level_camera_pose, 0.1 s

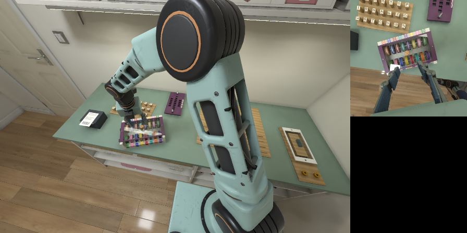R -204 550 404, -3 99 16, 98 0 19, 60. Base. Camera 1563, 0 78 63, 100 0 0
R449638351497599516598500519060 B500500500

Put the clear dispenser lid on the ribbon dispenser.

done
